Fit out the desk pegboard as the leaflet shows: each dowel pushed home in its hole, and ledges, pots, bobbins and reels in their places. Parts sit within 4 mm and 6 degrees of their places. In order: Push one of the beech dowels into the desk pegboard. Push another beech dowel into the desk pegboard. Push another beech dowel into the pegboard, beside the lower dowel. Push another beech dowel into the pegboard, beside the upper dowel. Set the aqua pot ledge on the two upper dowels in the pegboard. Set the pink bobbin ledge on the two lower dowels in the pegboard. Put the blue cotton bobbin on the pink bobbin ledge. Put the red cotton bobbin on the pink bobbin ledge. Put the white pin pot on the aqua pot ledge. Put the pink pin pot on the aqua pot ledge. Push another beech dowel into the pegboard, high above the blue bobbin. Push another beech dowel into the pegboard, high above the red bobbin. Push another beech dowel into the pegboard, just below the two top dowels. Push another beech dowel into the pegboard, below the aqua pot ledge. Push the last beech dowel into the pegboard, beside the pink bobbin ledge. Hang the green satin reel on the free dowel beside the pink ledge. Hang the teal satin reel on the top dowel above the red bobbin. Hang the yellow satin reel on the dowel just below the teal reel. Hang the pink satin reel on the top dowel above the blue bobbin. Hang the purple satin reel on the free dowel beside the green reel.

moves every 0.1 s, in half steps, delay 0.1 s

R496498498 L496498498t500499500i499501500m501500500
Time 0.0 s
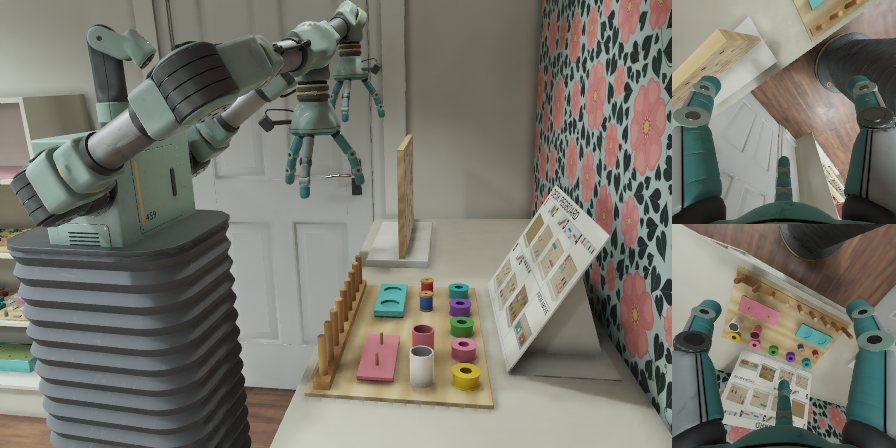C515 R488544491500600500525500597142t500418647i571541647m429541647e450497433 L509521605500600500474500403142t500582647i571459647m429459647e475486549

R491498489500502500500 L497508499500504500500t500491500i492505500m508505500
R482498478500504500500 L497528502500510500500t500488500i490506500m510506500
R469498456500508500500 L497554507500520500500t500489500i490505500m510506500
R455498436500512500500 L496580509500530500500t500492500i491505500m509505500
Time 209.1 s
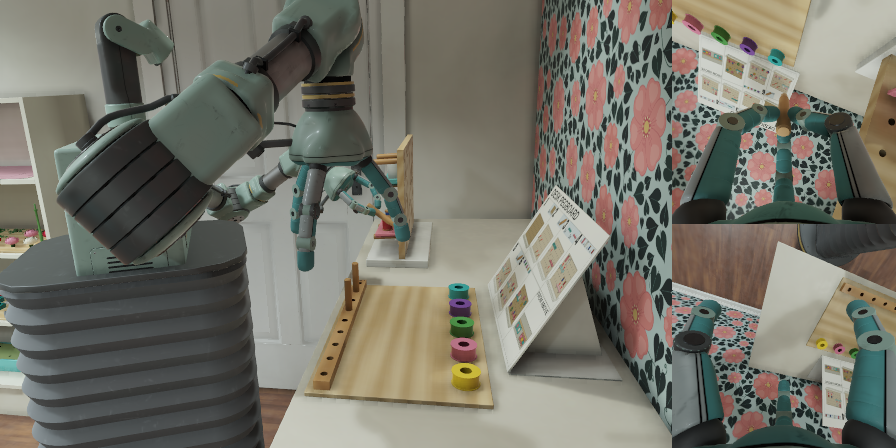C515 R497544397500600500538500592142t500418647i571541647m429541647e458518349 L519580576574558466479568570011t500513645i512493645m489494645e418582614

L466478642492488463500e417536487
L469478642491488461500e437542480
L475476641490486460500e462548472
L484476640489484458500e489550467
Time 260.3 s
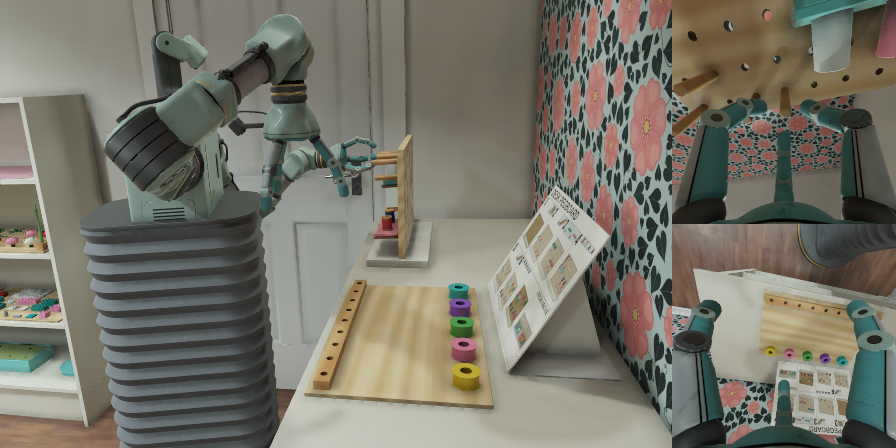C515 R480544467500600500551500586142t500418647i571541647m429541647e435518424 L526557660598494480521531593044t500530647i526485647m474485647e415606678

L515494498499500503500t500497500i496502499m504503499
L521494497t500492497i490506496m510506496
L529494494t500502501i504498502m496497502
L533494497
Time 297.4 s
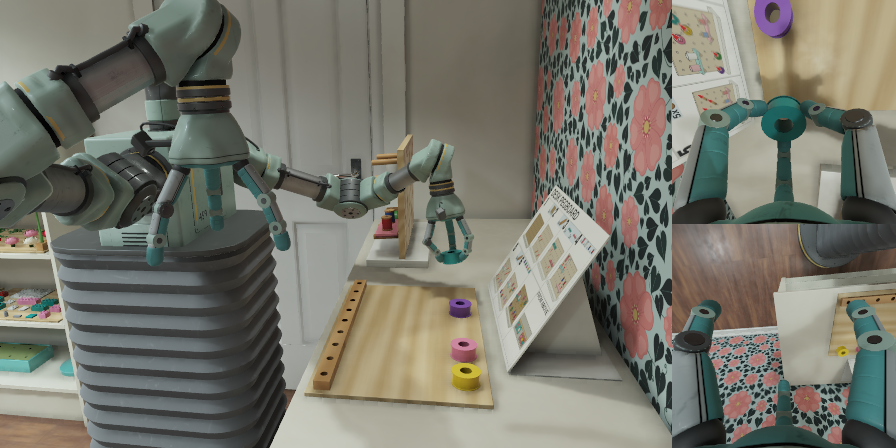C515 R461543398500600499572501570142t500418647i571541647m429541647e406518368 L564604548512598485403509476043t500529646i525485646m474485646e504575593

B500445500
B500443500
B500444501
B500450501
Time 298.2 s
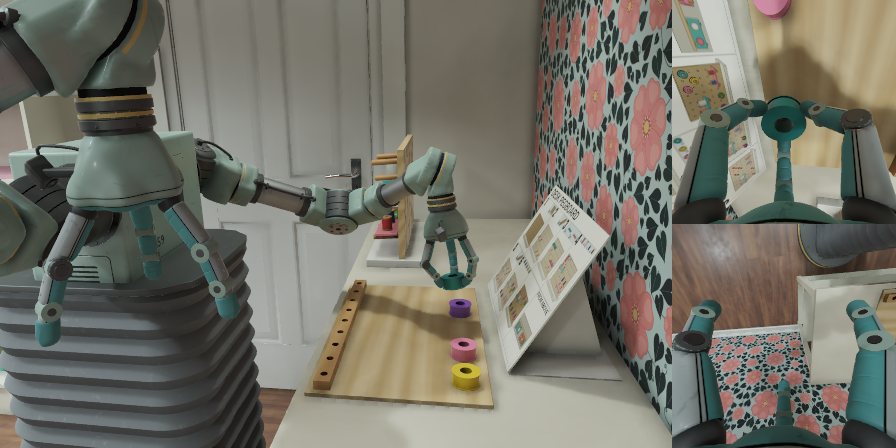C515 R453544357500600501572500570142t500418647i571541647m429541647e399517330 L557603508513598487403509476043t500529646i525485646m474485646e497575555

hold
hold
hold
hold
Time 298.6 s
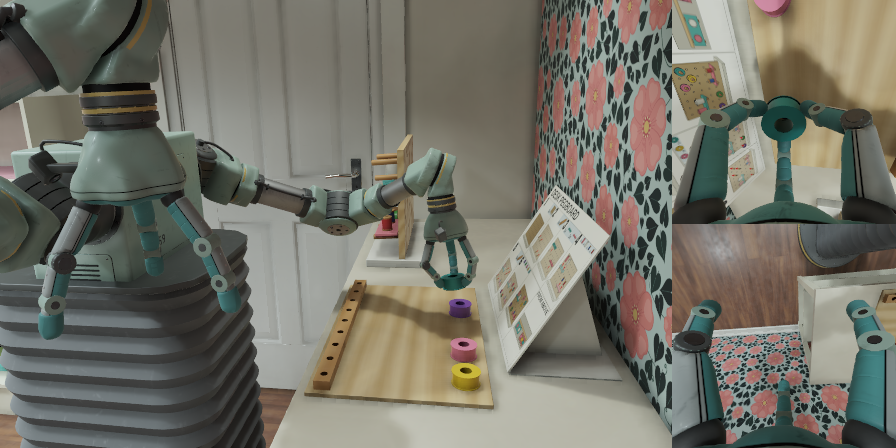C515 R454543359500600500571500570142t500418647i571541647m429541647e399517329 L557604510513598486403509476043t500529646i525485646m474485646e496575554

hold
hold
hold
hold
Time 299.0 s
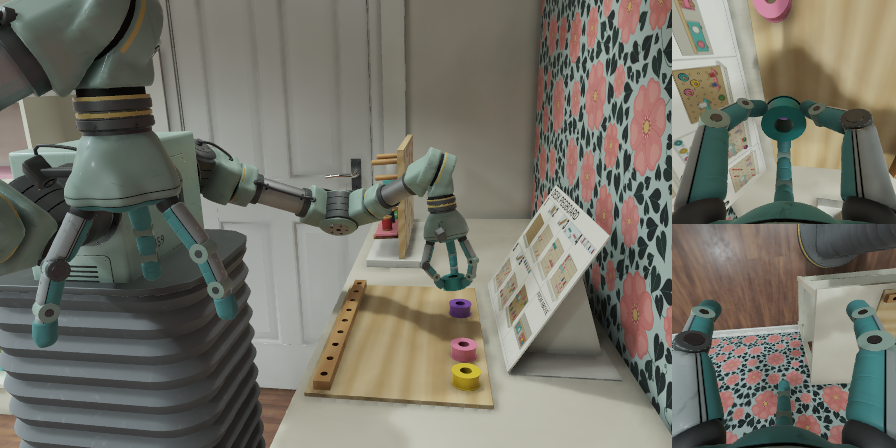C515 R453544357500600501572500570142t500418647i571541647m429541647e399518329 L557604508513598486403509476043t500529646i525485646m474485646e497575554

L491486524496498493500
L483474545492496486500
L475456576486494476500
L469444596479492468500e434524596
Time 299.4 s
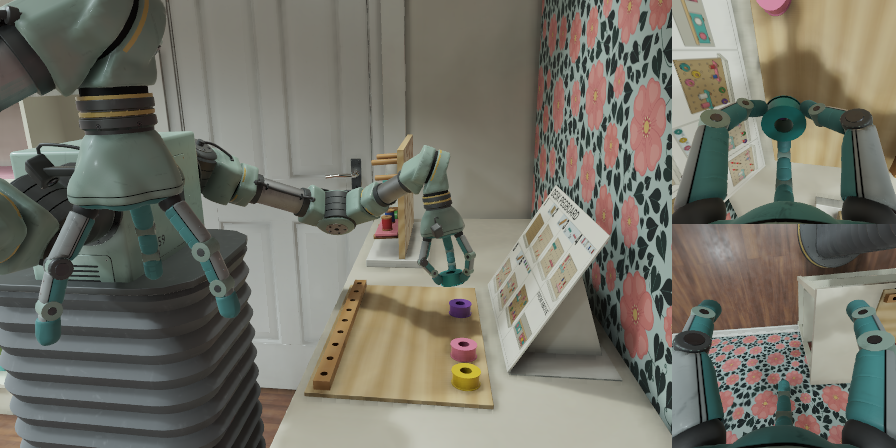C515 R454544358500600500572500570142t500418647i571541647m429541647e399518329 L556602512517597484404513475043t500529646i525485646m474485646e495576557

L468434613476492463500e421528601
L466428618475492462500e414530594
L470426621476492461500e412528586
L469426619478490460500i486509494m515507494e411528573
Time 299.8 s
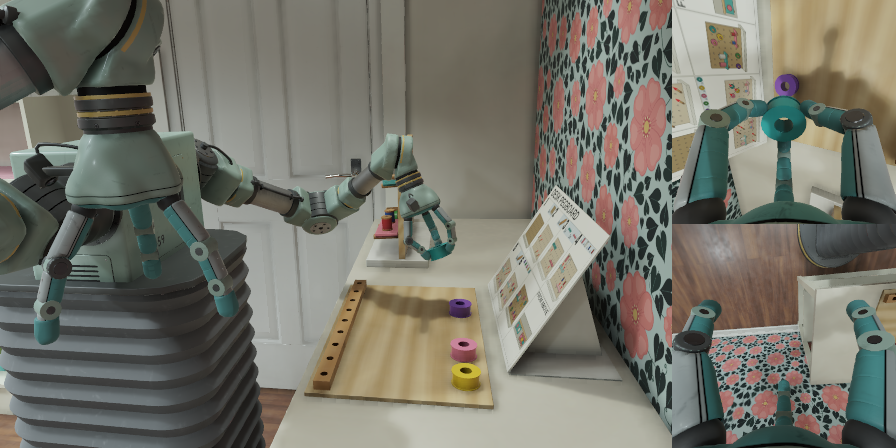C515 R453544358500600500572500570142t500418647i571541647m429541647e399518329 L552591530537589472410527467043t500529646i525485646m474485646e483580574

L468428617478492460500e411530561
L464432618480492459500e412536548
L459436618481492458500e414542535
L454442617482490459500e419548521
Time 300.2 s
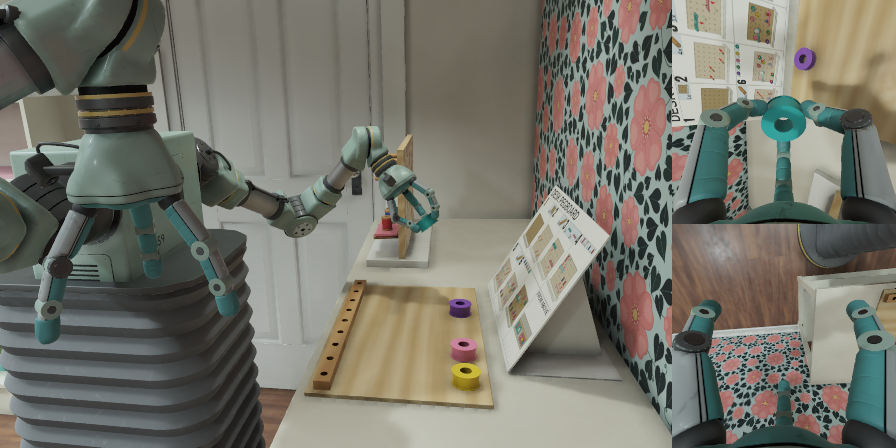C515 R453544358500600500572500570142t500418647i571541647m429541647e399518329 L547580549557574464419542459043t500529646i526485646m474485645e468584585

L445448617483490461500e424552506
L436454615486488462500e429556494
L429462615486488462500e434558484
L424466614486486462500e440556478
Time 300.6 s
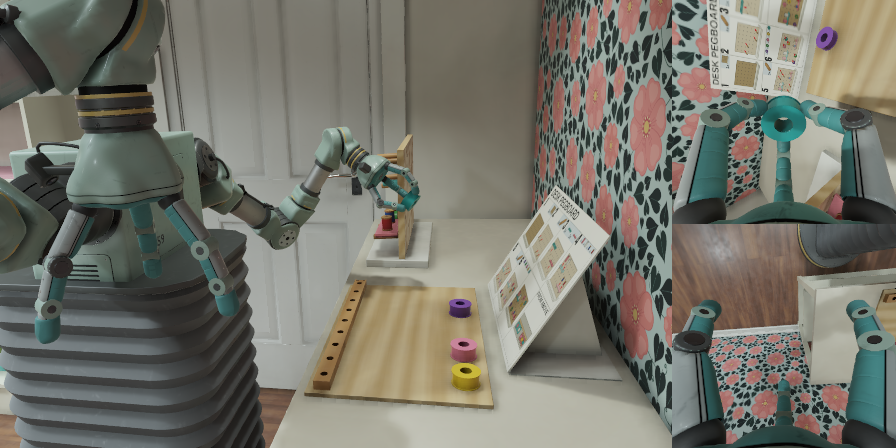C515 R453544358500600500572500570142t500418647i571541647m429541647e399518329 L539571568574555461433555450043t500529646i526485646m474485645e455593588

L421472613487486463500e447554474
L418476612487486463500e455548471
L418480612487484463500e465544470
L421480613486484462500e475538471
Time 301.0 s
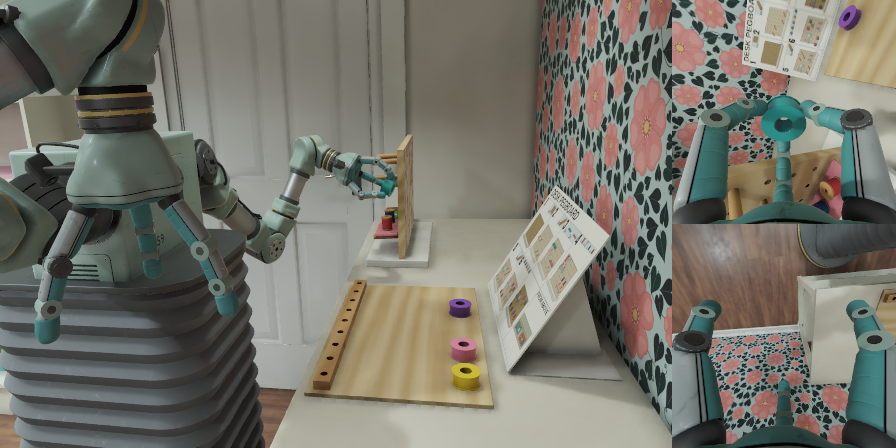C515 R453544358500600500572500570142t500418647i571541647m429541647e399518329 L529566584585538463447562442043t500529646i526485646m474485645e445601585

L425480613486482462500e490530471
L434478612485482460500i485508494m514508495
L448476608486482462500
L462472604486482464500e529498490
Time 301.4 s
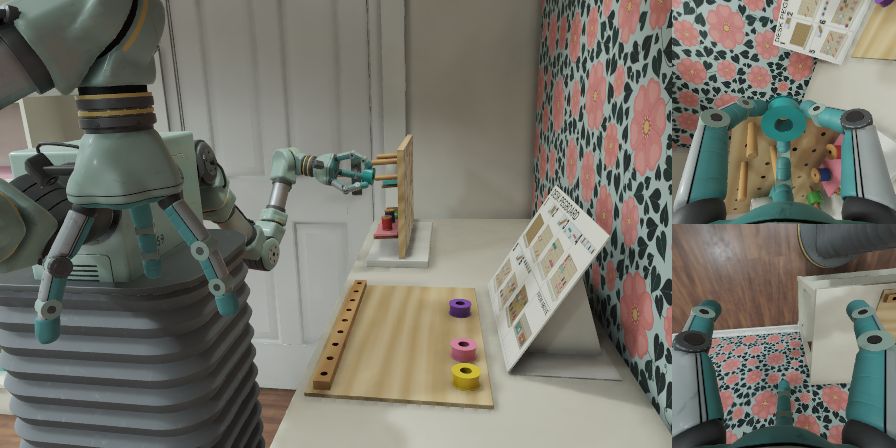C515 R453544358500600500572500570142t500418647i571541647m429541647e399518329 L516562605595513471470567432043t500529646i526485646m474485645e442607580

L480472591486486473500e534486503
L492472575489490481500
L497480546494494490500
L498488524
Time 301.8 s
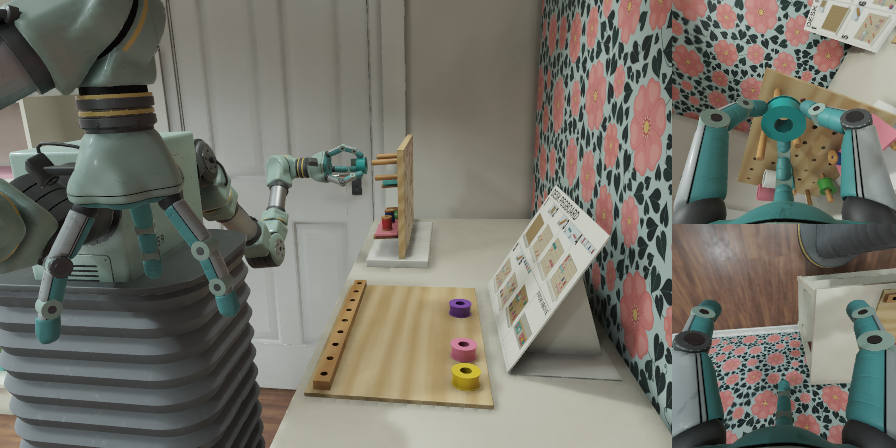C515 R453544358500600500572500570142t500418647i571541647m429541647e399518329 L513558619597497477484565426043t500529646i525485646m474485646e446605580

hold
hold
hold
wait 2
L499498498
